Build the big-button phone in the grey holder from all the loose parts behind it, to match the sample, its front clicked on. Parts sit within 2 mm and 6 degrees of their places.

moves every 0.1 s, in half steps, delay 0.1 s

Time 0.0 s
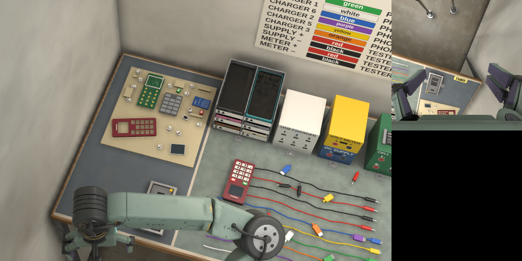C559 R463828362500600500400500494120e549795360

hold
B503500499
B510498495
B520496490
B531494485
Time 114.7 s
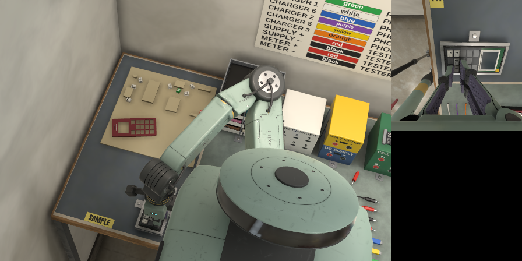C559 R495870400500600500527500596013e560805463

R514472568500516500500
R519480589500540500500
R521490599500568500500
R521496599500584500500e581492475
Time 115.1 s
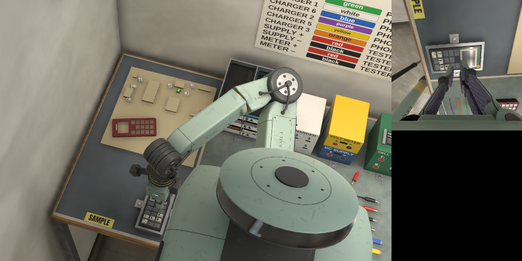C559 R497864412500600500540500592013e573805462

R521498599501590498500e569490475
R519500593501588498500
R519500593503588499500
R520500596503590499500e541494481
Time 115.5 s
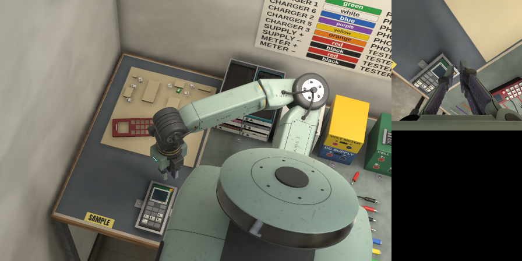C559 R501863432500600499586500551013e588803457

R520500592502586501500e531520493
R521502594500588500500e524514492
R519500593500588500500e517494489
R520498596501590498500
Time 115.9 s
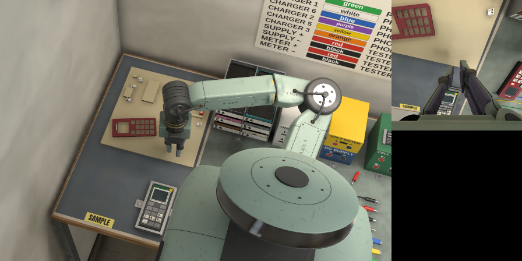C559 R505864452500600499599500489013e596804454

R519500593503588499500e504488493
R518500595503590499500e502516505
R518500595502588501500e498518508
R519500598502590501500e493502505
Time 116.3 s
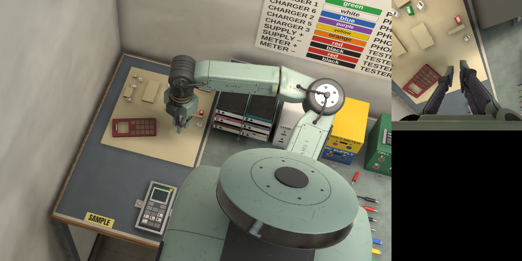C559 R509863472500600500572500430013e597804453

R522502597501586498500e487492504
R521506599501564498500
R520512601503542499500
R516518583503522499500
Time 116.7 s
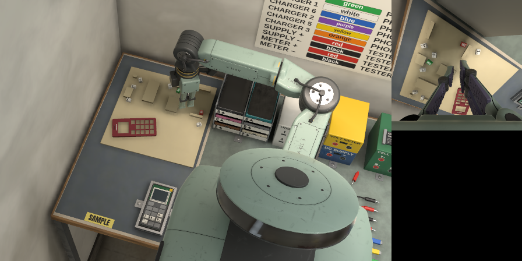C559 R513864493500600499521499402013e594804455

R511524557
R505520530
R501514512502498501500
hold
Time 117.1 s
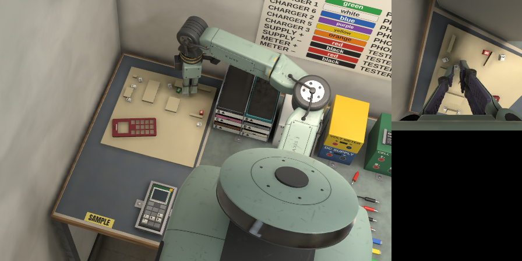C559 R515868507501600499511499401013e591807457

R498502499
hold
hold
hold
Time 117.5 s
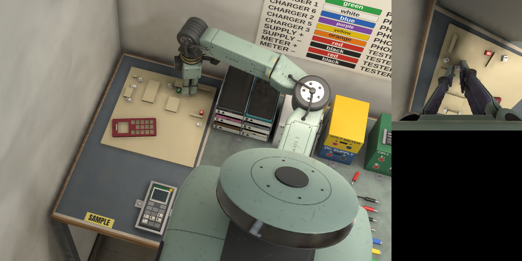C559 R515869507500600500512500401013e591808457

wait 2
R499514497500502500500
R499526497
R500530500500502500500
R500522500
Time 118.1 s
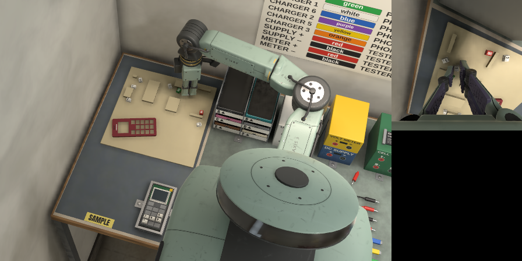C559 R515872506500600500511500401013e591809458

R500512500
R500504500
hold
R500500500500500500495
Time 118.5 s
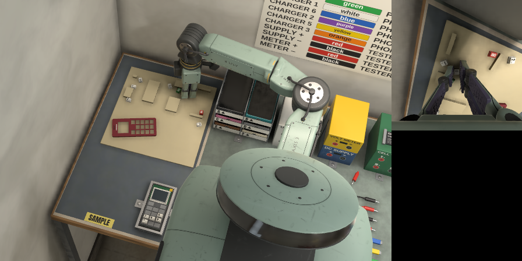C559 R515875507500600500510500401013e591810458

hold
hold
hold
hold
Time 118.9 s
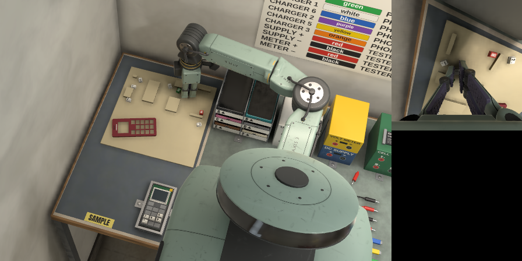C559 R515875507500600500510500401009e591810458

hold
R498488499
R498476495
R494458477500496500500
R488450453500490500500
R481458429500466500500
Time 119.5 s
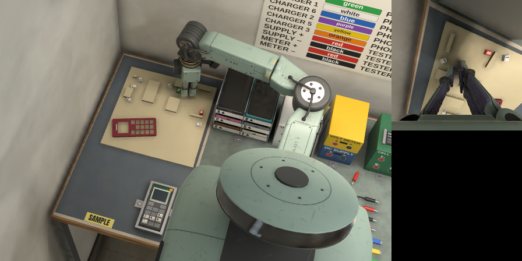C559 R515870505500600500511500401009e592807457

R477474414500442500500
R475488406498426499500e516508495
R475496406498418499500e512514499
R475500406498414499500
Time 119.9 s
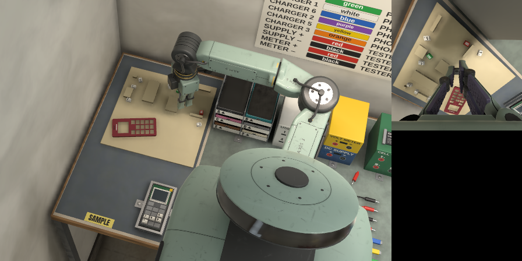C559 R510863487500600501546501411009e595804455

R477500407498414499500
R477502407497416501500
R476502408497416501500
R474500407498414499500e483520516
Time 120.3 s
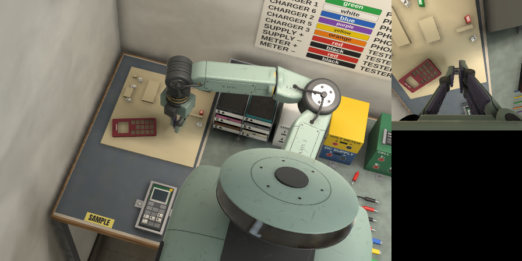C559 R506863468500600501589500455009e595806455

R474500407498414499500
R475500406498414499500
R476500408497416501500
R475500406497414501500
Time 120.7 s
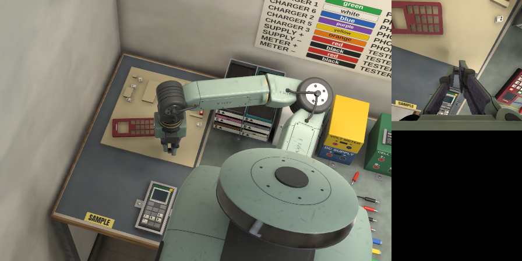C559 R501863448500600501599500515009e590809458

R475502406498414499500e442518524
R475502406500416500500e433518524
R475500406499416502500e426516520
R475500406498420499500e418508518
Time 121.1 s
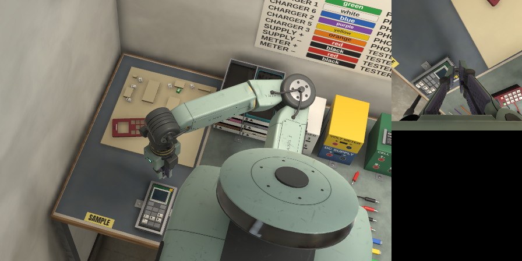C559 R496863428500600501571499570009e579812463

R474504403498430499500e407506514
R473510400498454499500
R475516406497478501500
R483524433
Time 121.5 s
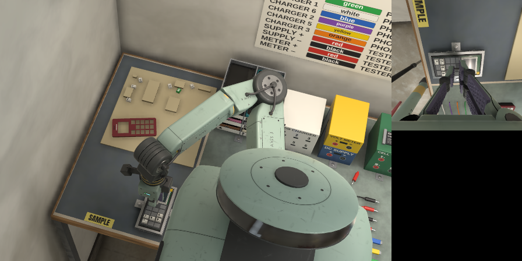C559 R491864408500600501530499595009e560813465

R491530461
R496524487
R497514496
R500504500500500500500
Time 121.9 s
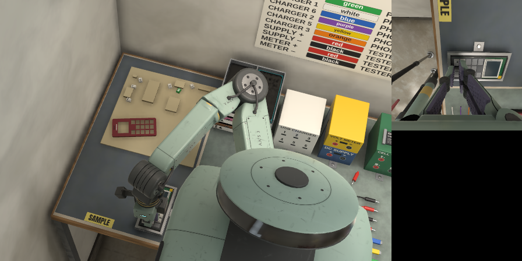C559 R489870398500600500527500596009e549812464

hold
hold
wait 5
R500502500
hold
